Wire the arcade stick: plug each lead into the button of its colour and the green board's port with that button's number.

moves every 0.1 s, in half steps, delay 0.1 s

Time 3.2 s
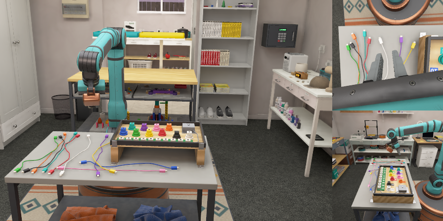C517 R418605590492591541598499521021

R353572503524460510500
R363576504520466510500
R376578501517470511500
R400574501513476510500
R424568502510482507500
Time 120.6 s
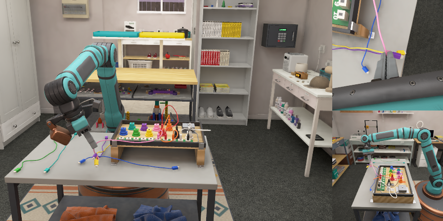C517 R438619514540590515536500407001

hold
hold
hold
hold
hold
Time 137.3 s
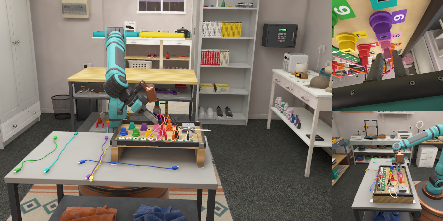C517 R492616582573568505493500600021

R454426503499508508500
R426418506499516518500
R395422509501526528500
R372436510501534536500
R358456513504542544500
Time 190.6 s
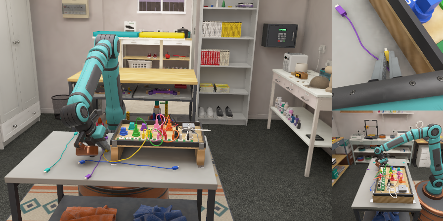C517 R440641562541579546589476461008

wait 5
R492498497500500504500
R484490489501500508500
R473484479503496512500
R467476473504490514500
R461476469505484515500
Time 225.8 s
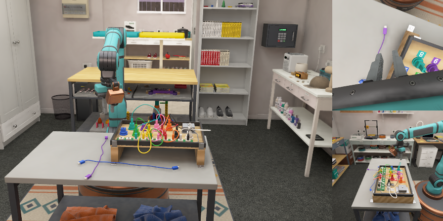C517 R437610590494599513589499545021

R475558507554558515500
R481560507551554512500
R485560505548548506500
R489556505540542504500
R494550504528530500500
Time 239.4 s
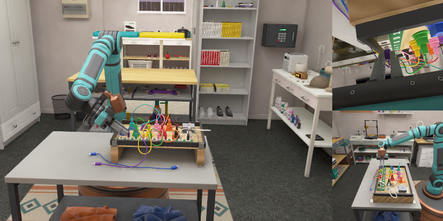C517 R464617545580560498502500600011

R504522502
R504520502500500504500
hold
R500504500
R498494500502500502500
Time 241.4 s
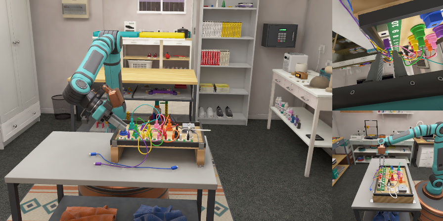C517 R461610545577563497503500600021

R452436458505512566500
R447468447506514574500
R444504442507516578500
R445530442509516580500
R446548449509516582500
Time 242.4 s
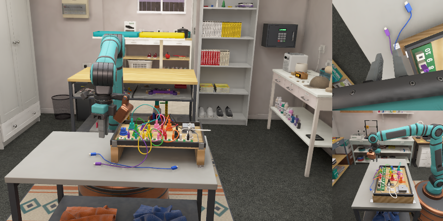C517 R443615527491600502522500598021

R491566496509506537500
R496550499506504523500
R496532501
hold
R499506502
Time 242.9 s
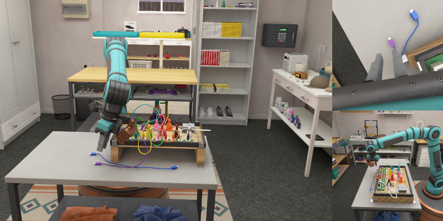C517 R441626526470595508526500597021

hold
hold
hold
R494502508506506509507
R489510513515514517500
R482520517522526527500
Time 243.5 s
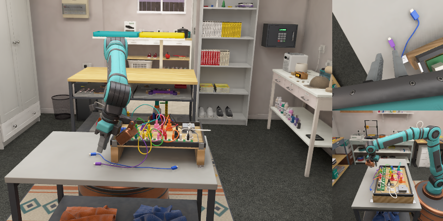C517 R441627526470595508526500597021

R479528521528534531500
R476536523531536534500
R477542522532534530500
R483550517524526522500
R489554510
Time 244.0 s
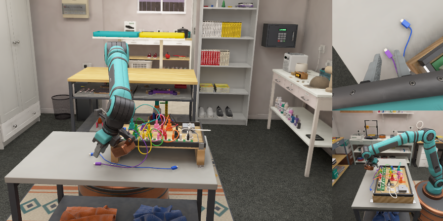C517 R437633529456584532546490588028

R496546505
R498532504
R499518503
R499508503500500500472
hold
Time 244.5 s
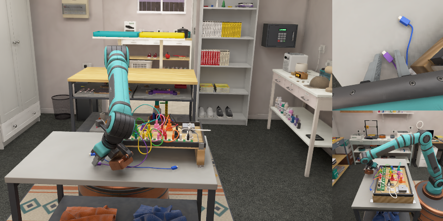C517 R436642530454579540553488584028

hold
hold
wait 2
R499502503500500500514
hold
hold
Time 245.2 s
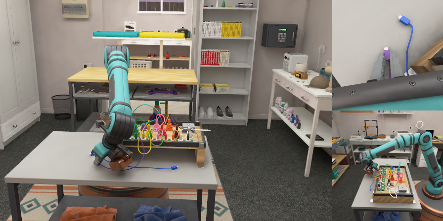C517 R436642530454579540553488584017

hold
R499496503498506501500
R498496504495518503500
R496494505490530506500
R494494506485538510500
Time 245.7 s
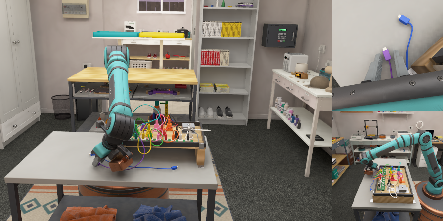C517 R436643531455579541555489583026

R495496506486534511500
R497500505488522510500
hold
R500500503
R500498503499500501474
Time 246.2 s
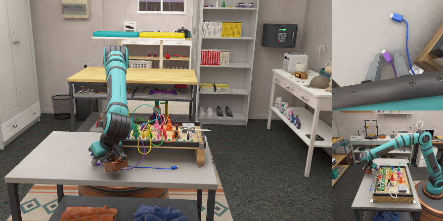C517 R435643531458580543570499571026

hold
hold
hold
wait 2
R501476504
R504452504
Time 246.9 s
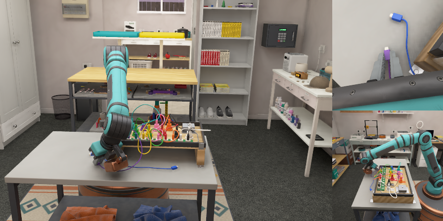C517 R435643531457580542570500571012

R508418509
R514392511499500499500
R521366516493496493500
R528348520485490484500
R537344526473482470500
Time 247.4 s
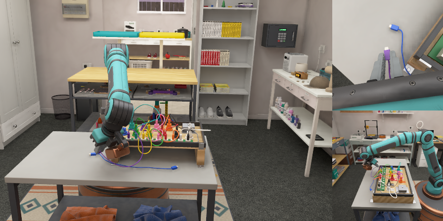C517 R438628532458581541570500571012

R545350532463474458500
R555366537457470447500
R563384541455466441500
R574410547458464436500
R584432554460464433500
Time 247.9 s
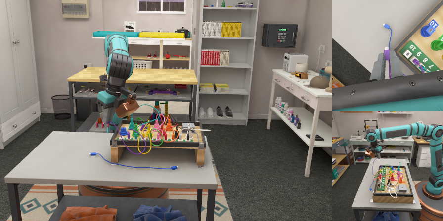C517 R447600538477596516557500582012

R592454560463464429500
R594466566466464427500
R591472576470464426500
R586474583474464424500
R576470595478464423500
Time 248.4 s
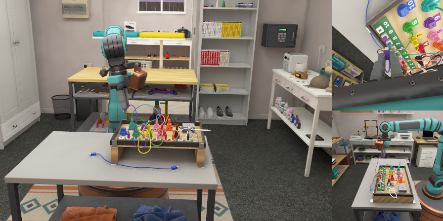C517 R464591549522597492535500594012

R565470607482466422500
R552482621487466425500
R541504626490468431500
R530554613493474444500
R520602588498482462500
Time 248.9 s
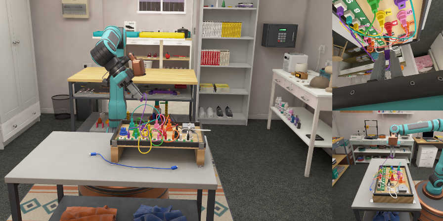C517 R477587570568573492511500599012

R513626557500490478500
R506624532
R501594516
R500566510500500500500
R498536506
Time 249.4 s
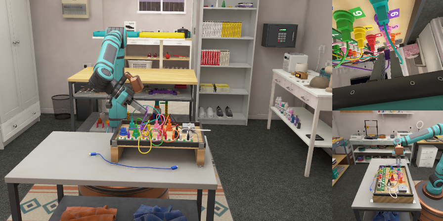C517 R480607582580560497503500600012

hold
hold
hold
R500498502
hold
hold
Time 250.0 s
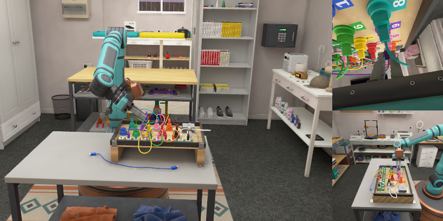C517 R480612582580560497504500600012

R492498504
R484500505
R484506505
R490512504
R496516504
R500516502
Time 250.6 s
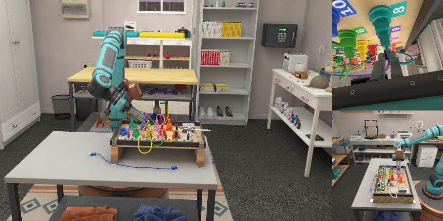C517 R478613582580560497504500600012

R500518502
R502520502
R504522502500500502500
R506524502
R506524502500500504500
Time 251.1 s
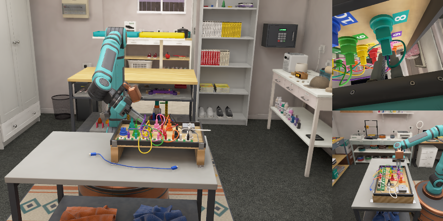C517 R478617582580560497504500600012

R504518502
R502508502
R500496500502500502500
R500494502
hold
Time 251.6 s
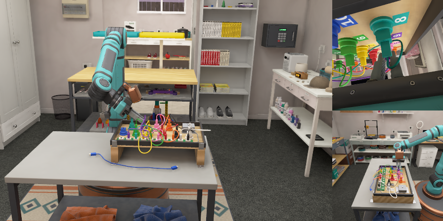C517 R478617583580560497504500600011

hold
hold
R504502502499500468500
R506508502498500442500
R506508500496500442500
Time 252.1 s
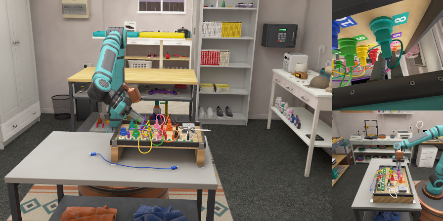C517 R477617583583555497504500600012

hold
R508502500499500484500
R506496500
R506494500
hold
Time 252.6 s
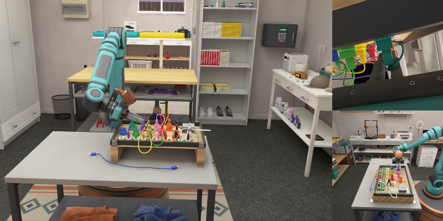C517 R477617583592539497504499600012

hold
R504498502498500506500
R500500502499500518500
R500498502499500520500
R500496502501500514500
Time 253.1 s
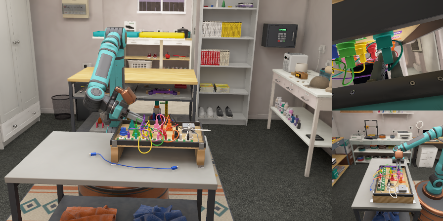C517 R477616583590543496504500600011

R500496502500500508500
hold
hold
hold
R498496502500500500510
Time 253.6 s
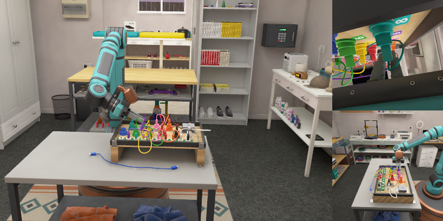C517 R478616583588547496504500600011

hold
hold
hold
R498488502
R492468500
R488444495500506504500
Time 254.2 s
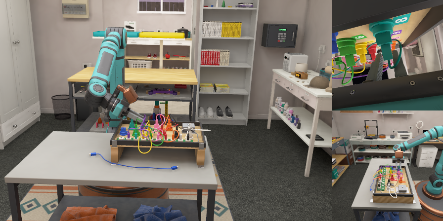C517 R477616583588547497504500600021

R487424485500516512500
R497418470503532522500
R509424453506548534500
R521440437511562541500
R530460430514568544500
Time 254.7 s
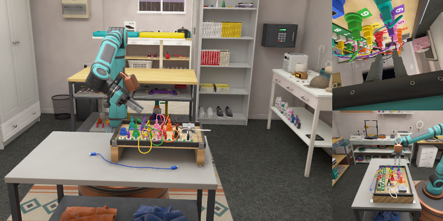C517 R477603577580558484521499598021

R534478427518572545500
R538490429520574542500
R540496430524574540500
R539500434527574537500
R536504435532574536500
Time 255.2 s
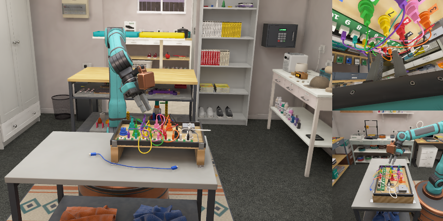C517 R483599563545581464564499577021

R535508438536574532500
R533510438540574527500
R530512441542574523500
R528514440545574519500
R528518442546572514500
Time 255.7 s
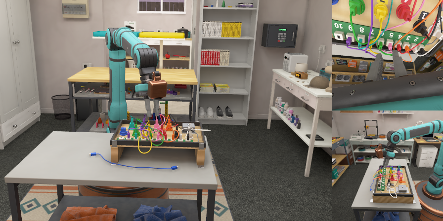C517 R490602550511596474593499536021

R525520443547572509500
R525522444548572505500
R525522443548572500500
R525524443550572495500
R525528442549572488500
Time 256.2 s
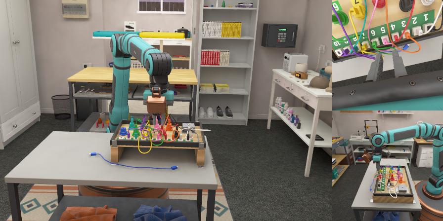C517 R495606539501600504599500487021

R524534441548572483500
R523540441546572478500
R522548442542572477500
R522556448540568472500
R518564455534564471500
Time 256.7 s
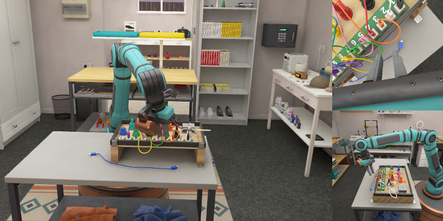C517 R500614527522593530581500441021

R514568463527558470500
R509566475522548474500
R505556486514536481500
R502544494509522489500
R501530498505512493500
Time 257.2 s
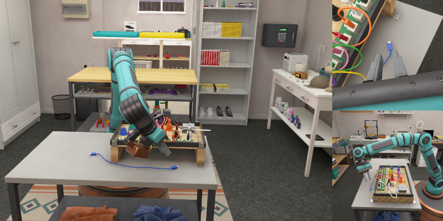C517 R503627520548581533556500417021

hold
hold
hold
hold
R509506508
R521516515
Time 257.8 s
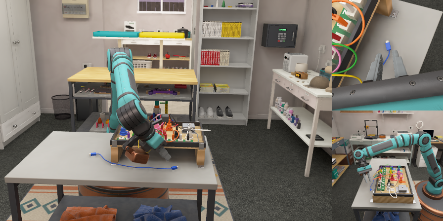C517 R503631520551580532553500415021

R533528523500498500500
R539538524
R531546522500496500500
R521550516
R509540508
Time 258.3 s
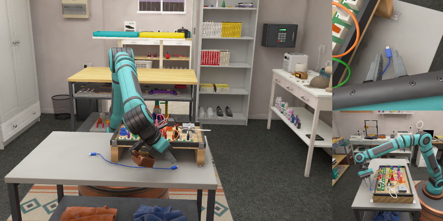C517 R509637523551580533554501416021

R502530504
R501516503
hold
hold
hold
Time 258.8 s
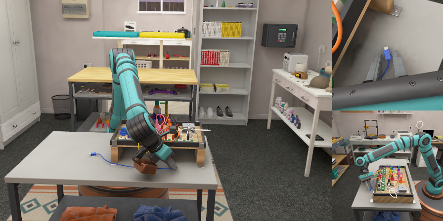C517 R510643524550580533555500416021

R499496502497500501478
hold
hold
R499496502500500500500
hold
hold
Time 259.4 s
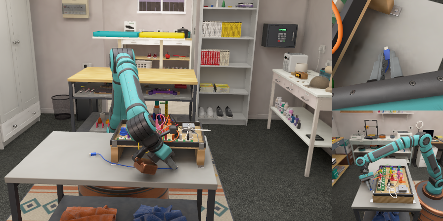C517 R510643524550580533555500416011

hold
R498476503499498502500
R495452504498496503500
R484420506496488507500
R468400508491480511500
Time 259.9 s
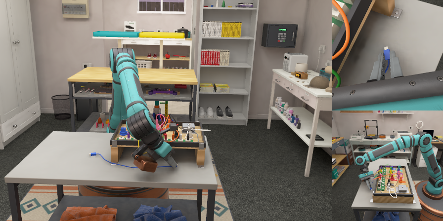C517 R510641524549581533555500417011

R443384512487468515500
R419376516483458520500
R395380519477450523500
R379392521473446524500
R371406522470442524500
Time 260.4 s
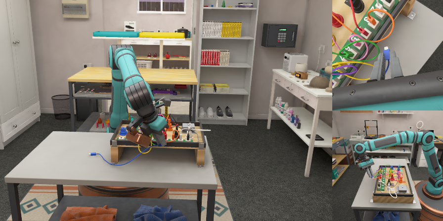C517 R496618526531589533574499433011

R365418522467440523500
R363428522465438520500
R364432518462436518500
R366432512461436515500
R370432503458434512500
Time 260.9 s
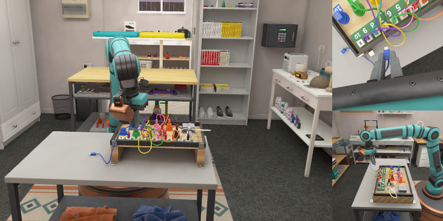C517 R470602530507598519595499468011

R376428490457434508500
R383424476456434504500
R399420454456432498500
R419418435454432496500
R449418413455432490500
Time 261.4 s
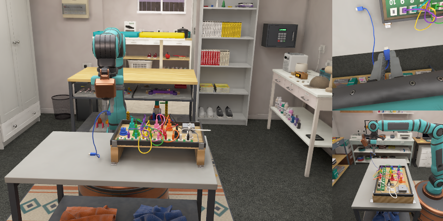C517 R448588525502600492599499513011

R483424403455434488500
R530438409457434482500
R573458427460434481500
R608482457461434474500
R627504488464434471500
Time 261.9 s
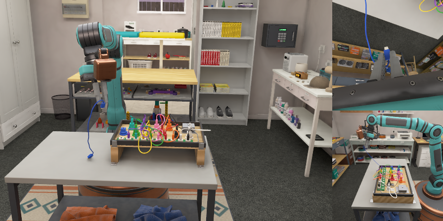C517 R450576508521593469583500556011

R624526525468436469500
R608540559471436466500
R566550594474438464500
R521558621479438463500
R478562634482440462500
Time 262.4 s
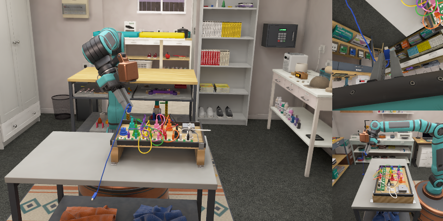C517 R470583515553578468551501586011

R453570637486442462500
R447588628491444465500
R448604613494448466500
R461610587497458472500
R473606560500466478500
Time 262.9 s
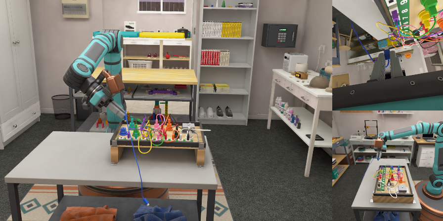C517 R462599539579560487516501599011

R485586536
R492562521501488494500
R497534510
hold
R500504504
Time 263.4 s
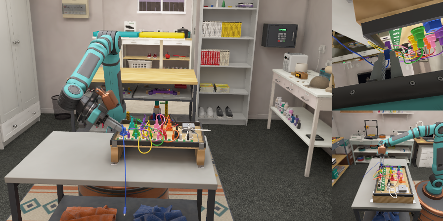C517 R459613545584554497504500600011

hold
hold
hold
hold
hold
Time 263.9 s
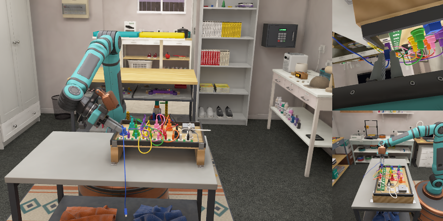C517 R459614545584554497504500600011

R490498504500502504500
R484500507500506508500
R484506507500506508500
R490512506500504506500
R496516504
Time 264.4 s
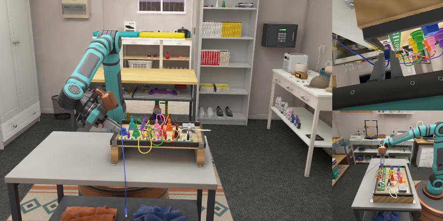C517 R457615545582557495506500600011

R498518502500500502500
R500518502
R500520502
R504522502500500502500
R504526502
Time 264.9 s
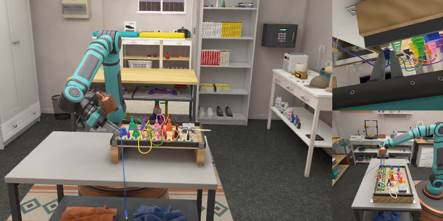C517 R457618545582558495506500600011

R506522502500500504500
R504518502
R502508502500500504500
R500498502500500502500
R500496502
